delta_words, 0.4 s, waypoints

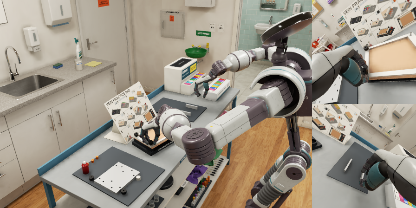R 314 860 1887, 0 100 -1, -83 0 56, 24, tips 21 35 153, 30 80 155, 6 80 154. L -56 934 1397, -1 100 0, 91 1 -41, 21, tips 22 -36 153, 33 -78 154, 9 -78 154. Base. Camera 1023, -1 44 90, 100 3 0

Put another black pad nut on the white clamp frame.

R up 1 cw 1 open 1t500499500i500500500m500499500 L down 1 tipaway 0 open 12t499507500i500492500m500492500 B500500500
